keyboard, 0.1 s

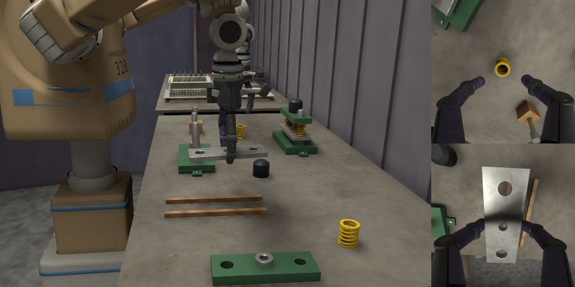R 24 254 761, 0 100 0, 14 0 -99, 47, tips 0 -32 145, 0 31 146. L 78 274 1224, 0 100 0, -70 0 -72, 56, tips 0 36 146, 0 -36 146. Base. Camera 360, 0 30 95, 100 0 0

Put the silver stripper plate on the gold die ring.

R> r4 w6 q4 x15
